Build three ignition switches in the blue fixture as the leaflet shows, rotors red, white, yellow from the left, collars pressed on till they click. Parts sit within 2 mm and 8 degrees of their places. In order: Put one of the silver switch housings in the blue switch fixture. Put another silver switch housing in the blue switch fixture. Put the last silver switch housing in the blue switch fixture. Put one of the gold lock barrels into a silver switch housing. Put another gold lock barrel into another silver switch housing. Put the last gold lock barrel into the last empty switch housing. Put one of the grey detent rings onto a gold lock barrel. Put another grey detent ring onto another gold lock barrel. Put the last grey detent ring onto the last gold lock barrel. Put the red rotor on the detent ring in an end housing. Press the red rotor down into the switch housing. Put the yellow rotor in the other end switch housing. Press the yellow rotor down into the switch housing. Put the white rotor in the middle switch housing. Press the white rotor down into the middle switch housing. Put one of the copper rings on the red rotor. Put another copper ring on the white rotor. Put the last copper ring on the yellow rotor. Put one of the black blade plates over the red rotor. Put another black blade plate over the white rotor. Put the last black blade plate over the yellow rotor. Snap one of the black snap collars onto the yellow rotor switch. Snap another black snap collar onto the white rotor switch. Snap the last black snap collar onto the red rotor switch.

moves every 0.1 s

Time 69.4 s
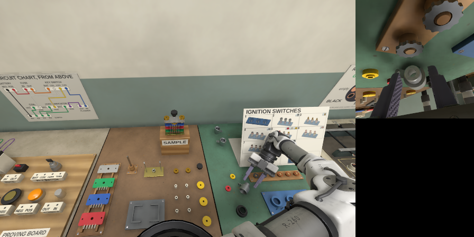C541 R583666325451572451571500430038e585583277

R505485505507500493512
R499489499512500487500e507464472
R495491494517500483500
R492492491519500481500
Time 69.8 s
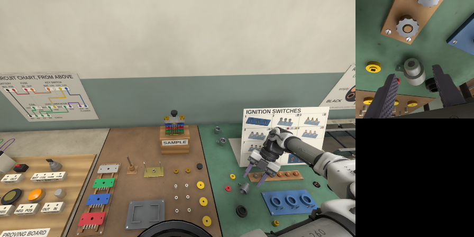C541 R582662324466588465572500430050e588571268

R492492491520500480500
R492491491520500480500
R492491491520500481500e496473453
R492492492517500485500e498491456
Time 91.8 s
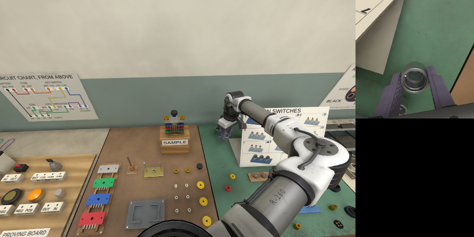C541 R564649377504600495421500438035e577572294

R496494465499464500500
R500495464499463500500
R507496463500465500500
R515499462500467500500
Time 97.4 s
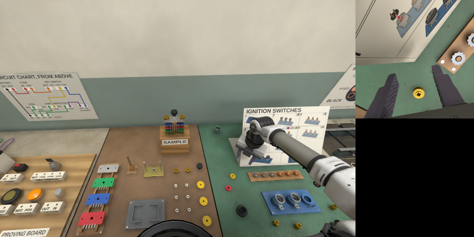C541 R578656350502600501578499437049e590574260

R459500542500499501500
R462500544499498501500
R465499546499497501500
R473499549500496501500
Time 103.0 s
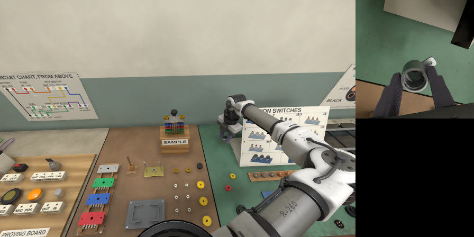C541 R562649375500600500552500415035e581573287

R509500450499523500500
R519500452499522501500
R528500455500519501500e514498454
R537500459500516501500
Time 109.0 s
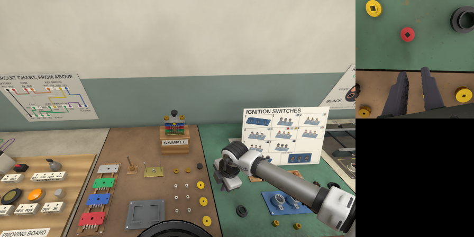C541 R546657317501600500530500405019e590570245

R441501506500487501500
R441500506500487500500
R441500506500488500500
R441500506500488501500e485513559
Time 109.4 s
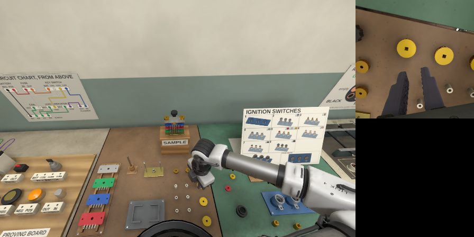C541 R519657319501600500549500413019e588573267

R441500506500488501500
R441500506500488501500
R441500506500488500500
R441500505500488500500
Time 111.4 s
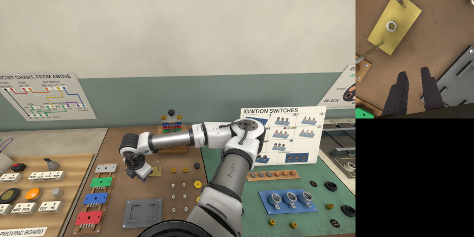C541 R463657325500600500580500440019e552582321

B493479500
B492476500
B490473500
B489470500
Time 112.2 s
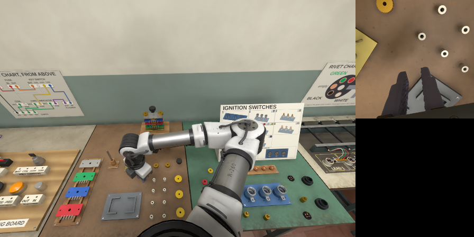C541 R463657325500600500580500440019e552582321

R500499500 B485458500
B485456500
B484455500
B484453500
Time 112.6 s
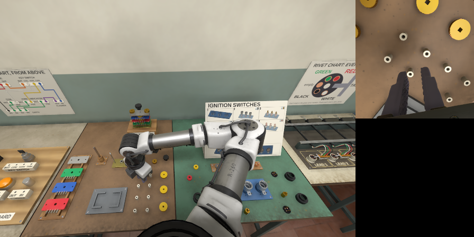C541 R463657325500600500580500440019e552582321

B484453500
B484452500
B483452500
B483452500
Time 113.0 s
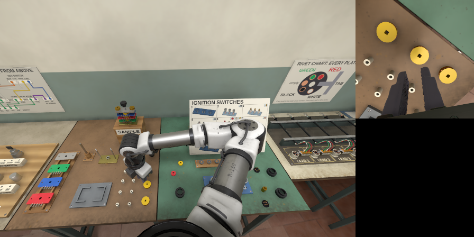C541 R463657325500600500580500440019e552582321

B483452500
B484452500
B484453500
B484454500
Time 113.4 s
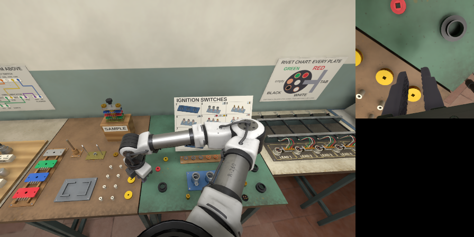C541 R463657325500600500580500440019e554582320

B484455500
B485457500
B486459500
B487461500
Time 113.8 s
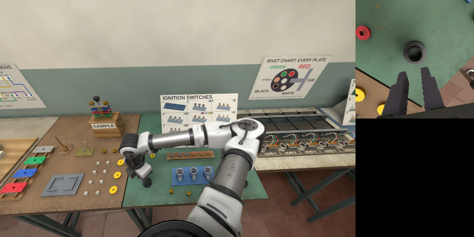C541 R462657325500600500580500440019e552582321

B488463500
B488466500
B489469500
B490471500
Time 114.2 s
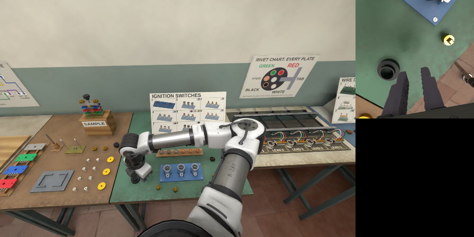C541 R462657325500600500580500440019e552582321

B491474500
B492477500
B494481500
B495485500
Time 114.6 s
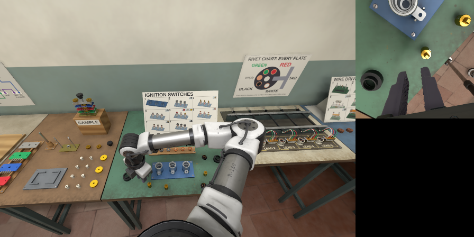C541 R462657325500600500580500440019e552582321

B496488500
B497492500
B498495500
hold
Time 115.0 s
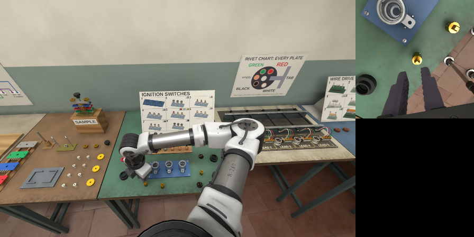C541 R462657325500600500580500440019e552582321

hold
hold
R502505500500487500500
R503510501500472500500
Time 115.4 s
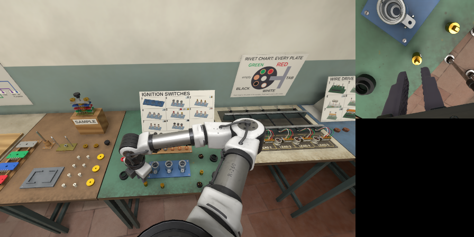C541 R463657325500600500580500440019e552582321

R504513501500463500500
R504514501500462500500
R503515501500472500500
R502515501500484500500
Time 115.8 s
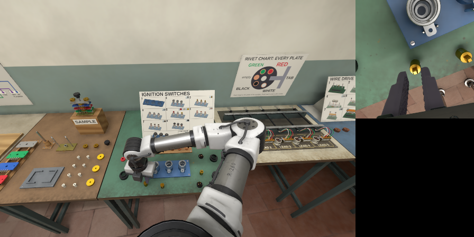C541 R464663325500600500599500489019e552582321

R501512500
R500506500500498500481
R500502500
hold
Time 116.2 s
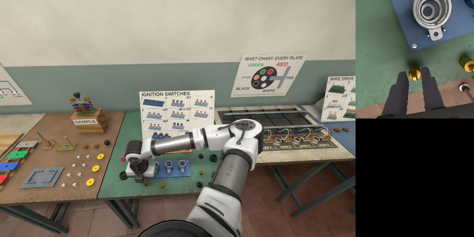C541 R464667325500600500600500495019e552583321

hold
hold
hold
hold
hold
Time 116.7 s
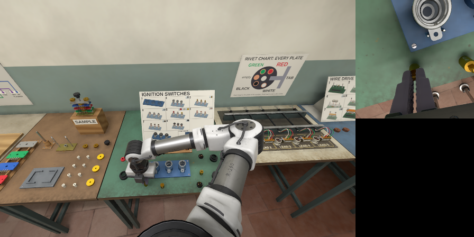C541 R464667325500600500600500495006e552583321

R500495500
R500488500501501500500
R500479501
R502473504500500500500
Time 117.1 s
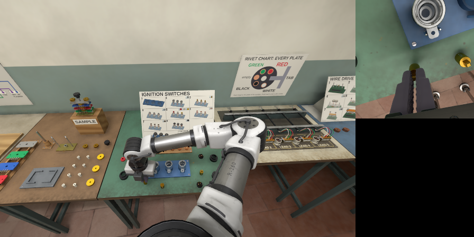C541 R464661326500600501600500494006e552580321

R506468514499497500500e507485494
R511468526500496500500
R516476537500494500500
R519487543500494499500
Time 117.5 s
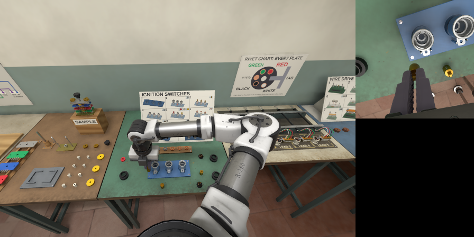C541 R469650337500600500600500500006e556574318

R516495538500495499500
R512498528500496500500
R506499515
hold
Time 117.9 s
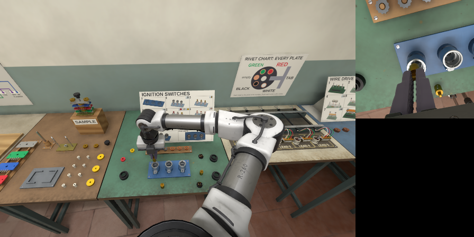C541 R474649347500600500600500505006e557573317

hold
R500500500
hold
R500502497
R500505493
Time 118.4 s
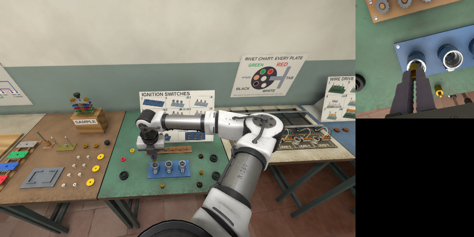C541 R474649347500600500600500505006e557573317

R501508491
R501508493
R501510497
R500516499
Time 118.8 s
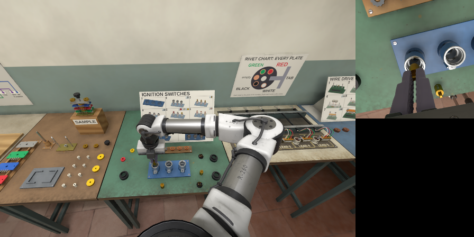C541 R474654344500600500600500505006e558575316

R500520500
R500518500
R500512500
R500506500
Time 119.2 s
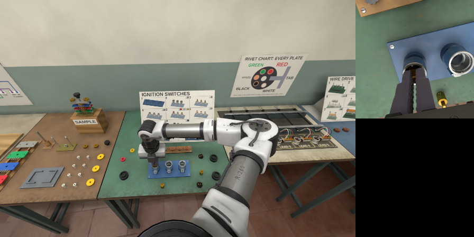C541 R474660344500600500600500505006e557578317

R500503500500500500510
hold
hold
hold
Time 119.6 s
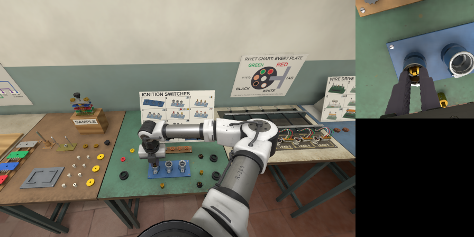C541 R474660344500600500600500505016e557579317

hold
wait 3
R503494493500498500500
R508489484500497500503
R515490469501494500500
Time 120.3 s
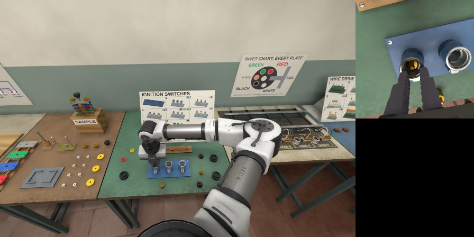C541 R475658341500600500600500507016e559577315

R519496459501493500500e524496477
R519500459500493500500
R515501467499494500500
R509501481
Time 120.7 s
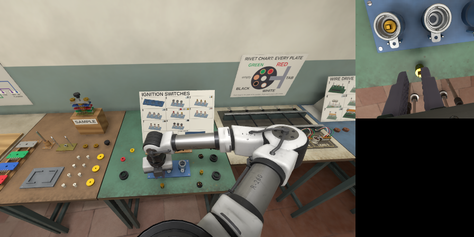C541 R481657327500600501599500515019e568575307

hold
hold
hold
R501510498500499499500
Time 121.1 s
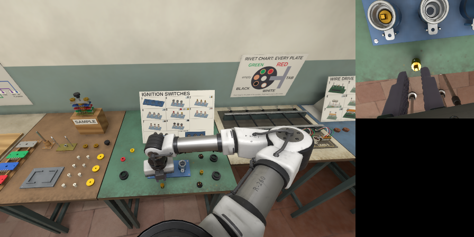C541 R483657324500600500598500517019e569575305

R502520496500498499500
R502523497
R501519499
R500512500
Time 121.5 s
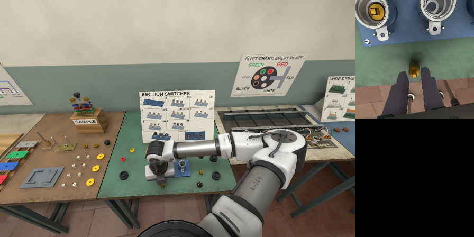C541 R484665323501600500598499519019e568579306

R500506499
R500502500
hold
hold
R500500500500500500481
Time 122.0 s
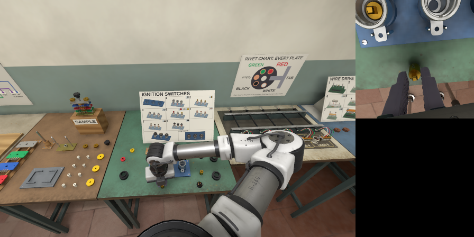C541 R484667323500600500598500519019e568580307

hold
hold
hold
hold
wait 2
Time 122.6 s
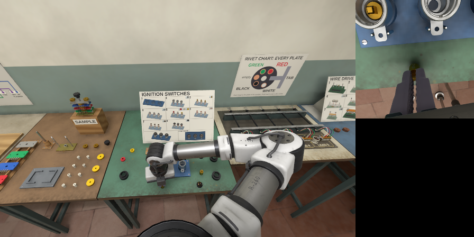C541 R484667323500600500598500519006e568580307

hold
R500494500
R500486500
R501476501500501500500
R501470502500505500500e505485494
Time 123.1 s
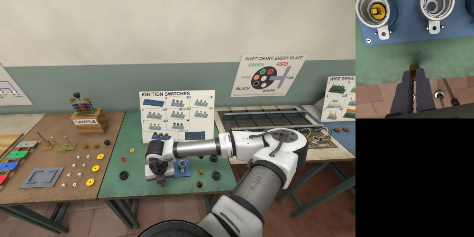C541 R484662323500600500598500519006e569577306

R503467507500517500500e507486492
R505471513500529501500
R507481518500538501500
R508492520500543500500
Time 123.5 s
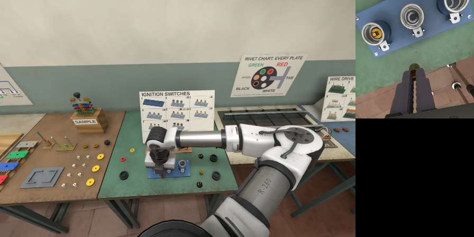C541 R486651328500600500599500484006e571572303

R507497520500545500500
R507498520500545500500
R508498520500544500500
R508499520500544500500e501506500
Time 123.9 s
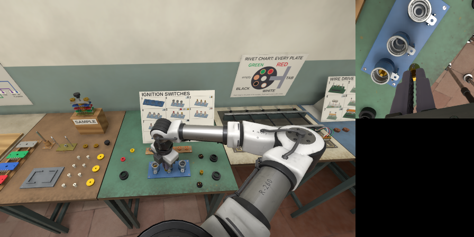C541 R489650336500600500570499429006e571572303

R508499520501545500500e502505499
R507499520501544500500
R506498517501536500500
R504498512500526501500
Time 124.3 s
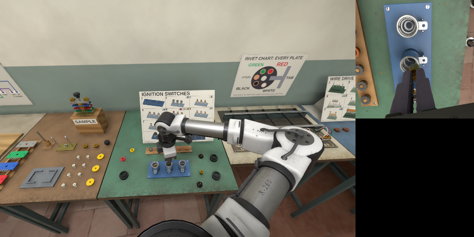C541 R491649344501600500519500402006e571573303

R503499506500515501500
R501500502
hold
hold
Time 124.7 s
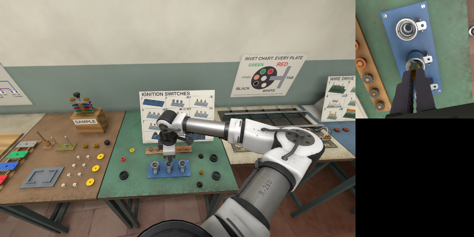C541 R492649345500600500505500400006e571573303

R500500500
R499501500
R496507500
R493514500
R494520501
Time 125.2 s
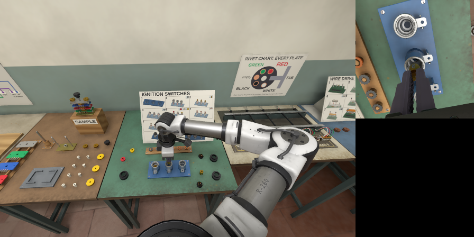C541 R490653345500600500506500400006e570575304

R498521500
R500518500
R500513500
R500509500
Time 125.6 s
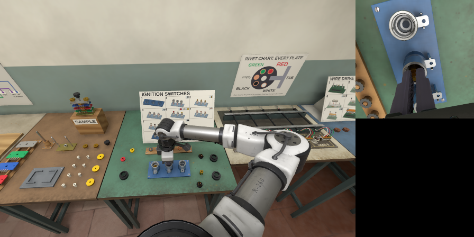C541 R490659345500600500506500400006e569579306

R500505500500500499510
hold
hold
hold
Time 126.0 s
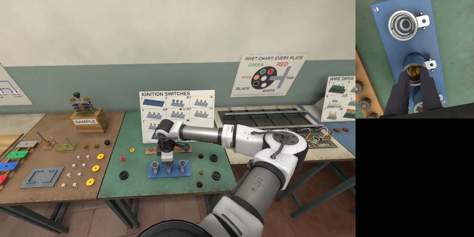C541 R490660345501600500506500400016e568579306

hold
hold
R507494499
R515489498500501500503
R529490495500503500500
